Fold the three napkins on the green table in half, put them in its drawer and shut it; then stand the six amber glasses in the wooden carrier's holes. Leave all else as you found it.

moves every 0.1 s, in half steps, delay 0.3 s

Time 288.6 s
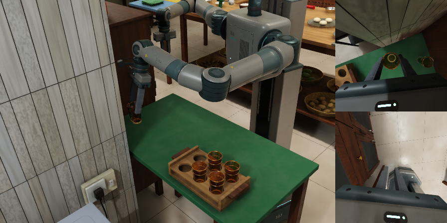C532 R484699726500600499590500543022e537636793 L456684550476597489456499590055e537637506

L574496412500518498500
L574498412500518498500e589500438
L572498412500520498500
L572498412500520500500
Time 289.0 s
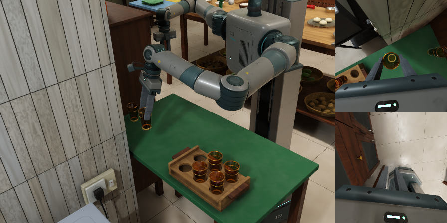C532 R484699726500600499590500543022e537636793 L466684538475596491465499594055e551638494

L572498412500520500500
L572498412500518500500
L572496412500520500500
L572496412500520500500
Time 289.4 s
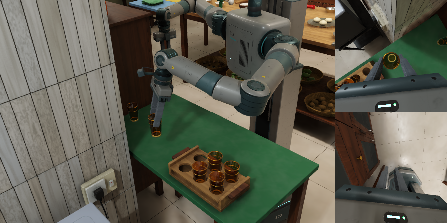C532 R484699726500600499590500543022e537636793 L478684523475597494476500597055e566639485

L572498412500522500500
L572502414500522500500
L567520421500520500500e592504476
Re496496497 L560540430500516500500e581512484
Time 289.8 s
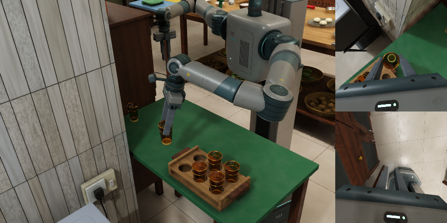C532 R484699726500600499590500543022e537636793 L487684511474597497486500599055e582640478

L549556443
L537562459498506500500
L527556472
L520542481
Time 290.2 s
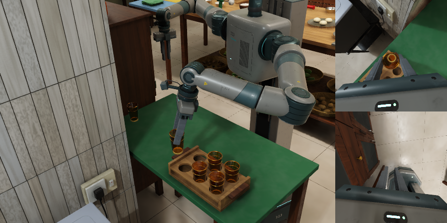C532 R484699726500600499590500543022e537636793 L498689498474597500497499600055e596641475

L511524489500502500500
hold
hold
hold
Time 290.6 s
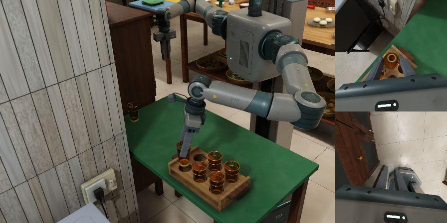C532 R484699726500600499590500543022e537635793 L501696494474597500498500600055e601644474

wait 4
L500498502
hold
hold
hold
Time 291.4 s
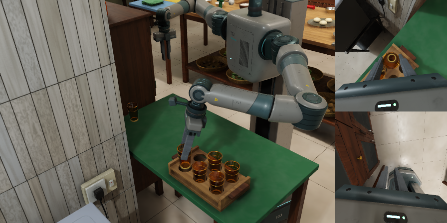C532 R484699726500600500590500543022e537635793 L502697493474597500499500600055e601645474

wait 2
L502502502
L502506502
L500510502
L500512502
L500512502
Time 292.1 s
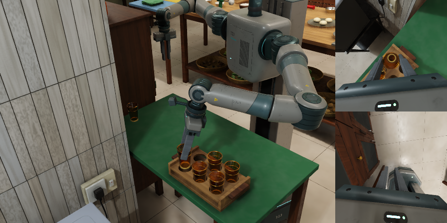C532 R484699726500600500590500543022e537635793 L501698494474597500499500600055e601645474

L502512500
L502512500
L504514499
L502514500
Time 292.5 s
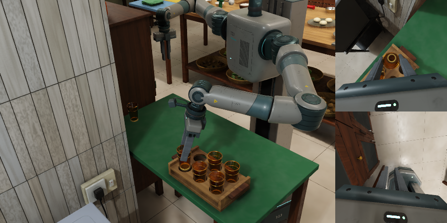C532 R484699726500600500590500543022e537635793 L501700494474597500499500600055e601646475

L502514500
L502512500
L502512502
L502512502
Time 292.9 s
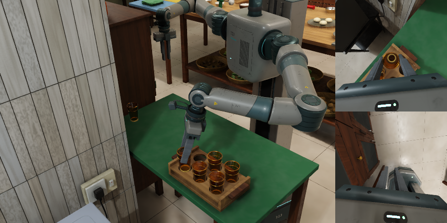C532 R484699726500600500590500543022e537635793 L501702494474597500499500600055e601647475

L502512502
L502512500
L502512500
L502510500
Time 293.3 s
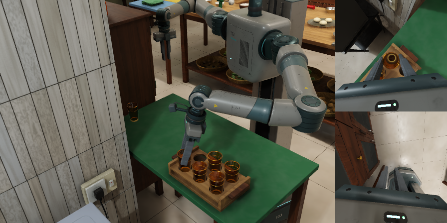C532 R484699726500600500590500543022e537635793 L501705494474597500499500600055e601648475

L502508500
L502508500
hold
L502498500
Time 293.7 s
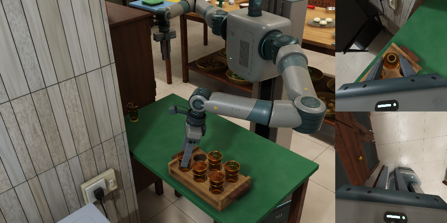C532 R484699726500600500590500543022e537635793 L501707494474597500499500600055e601649475

hold
hold
hold
hold
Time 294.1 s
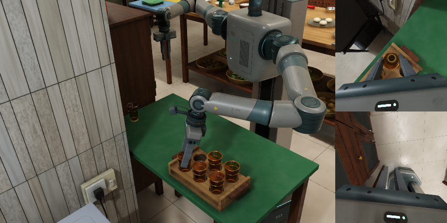C532 R484699726500600499590500543022e536635793 L501707494474597500499500600055e601649475

hold
L502498500500500500512
hold
hold
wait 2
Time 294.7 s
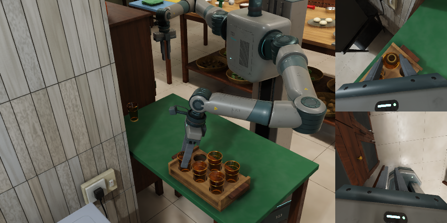C532 R484699726500600500590500543022e537635793 L501707494474597500499500600067e601649475

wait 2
L502494500
L502490500
L502476500
L502462502
L504444501
L504436501
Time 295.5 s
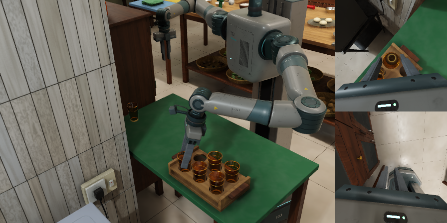C532 R484699726500600500590500543022e537635793 L501705494474597500499500600067e601648475

L504446501
hold
hold
hold
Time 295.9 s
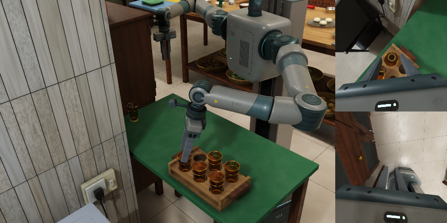C532 R484699726500600500590500543022e537635793 L502697494474597500499500600067e601645474

hold
L496494513500496500504
L490488530500490500510
L480482551500484500500
L472478568500478500500
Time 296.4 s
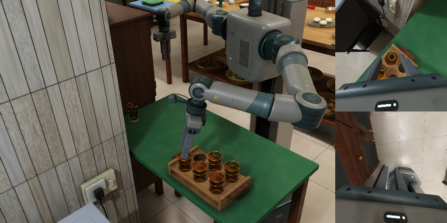C532 R484699726500600500590500543022e536635793 L502695494474597500499500600071e600645475

L464482583500476500500
L457488592500476500500e416494519
L454494599500478500500
L450496601500480500500
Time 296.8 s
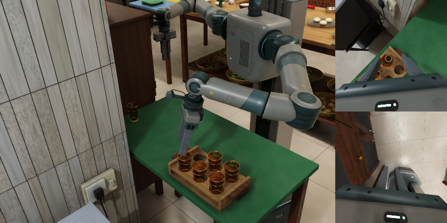C532 R484699726500600500590500543022e536635793 L498693502474597498490500600077e593644476

L450498601500482500500
L450498601500484500500
L448498599500484502500
L448498599500484502500
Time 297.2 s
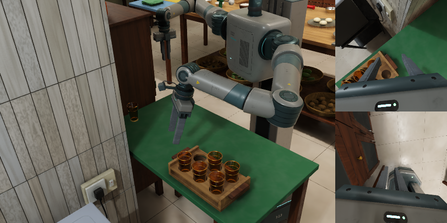C532 R484699726500600500590500543022e536635793 L490692519475597494477500597077e578644480

L448498599500484502500e400494553
L448498599500484500500
L446498600500484500500
L446498600500484500500
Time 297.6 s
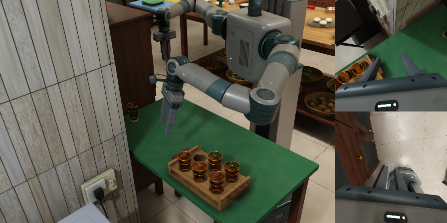C532 R484699726500600500590500543022e537635793 L481692535476597492468500595077e562644487

L446498598500484502500
L446498598500484502500
L446498598500484502500
L446498598500484500500
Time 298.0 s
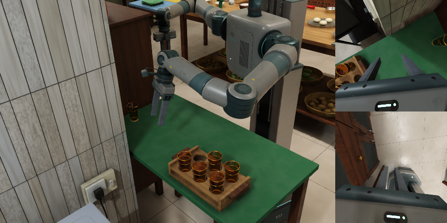C532 R484699726500600500590500543022e537636793 L473692551477597489460500592077e546643498

L446498598500484500500
L446500598500482502500e425494592
Re498492496 L448500597500482502500e429494596
L446500598500482502500e432488599
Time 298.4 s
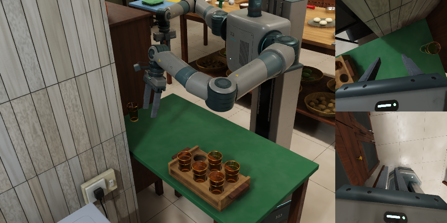C532 R484699726500600500590500543022e537636793 L465692564478597488453500588077e533643511

L446500598500480502500e435494605
L446498598500480502500e439494609
L448504595500482502500e445500610
Re496508501 L449516591500484502500e453500605
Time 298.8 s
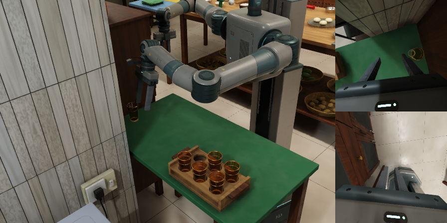C532 R484700726500600500590500543022e537635793 L456692579479597485444501583077e522641527

L455540576e463516591
L465566559
L474578534
L481578512
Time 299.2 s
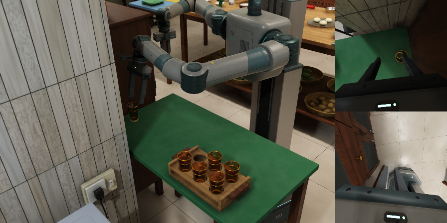C532 R484699726500600499590500543022e536635793 L447694594481597483436501577077e514641543

L488562498
L491546493
L495526495
L499514496
